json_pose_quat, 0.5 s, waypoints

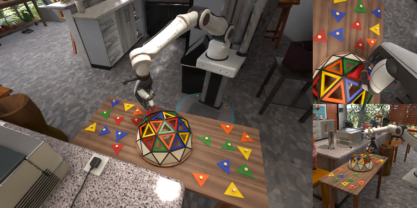R 787 -100 163, 12 59 -80, -26 -76 -59, 1, tips 25 50 154, 26 80 157, 9 64 91, -14 60 82, -31 59 74. Base. Camera 1237 294 789, -56 -44 -70, -58 81 -4
{"arm": {"position": [0.787, -0.100, 0.163], "rotation": [0.314, -0.939, 0.142, -0.016], "gripper": 0.001, "thumb": [0.025, 0.050, 0.154], "index": [0.026, 0.080, 0.157], "middle": [0.009, 0.064, 0.091], "ring": [-0.014, 0.060, 0.082], "little": [-0.031, 0.059, 0.074]}, "base": [0.000, 0.000, 0.000]}

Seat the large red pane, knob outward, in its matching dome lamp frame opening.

{"arm": {"position": [0.794, -0.086, 0.146], "rotation": [0.296, -0.941, 0.161, 0.000], "gripper": 0.000, "thumb": [0.025, 0.053, 0.153], "index": [0.026, 0.077, 0.155], "middle": [0.009, 0.063, 0.091], "ring": [-0.014, 0.059, 0.082], "little": [-0.030, 0.058, 0.075]}}
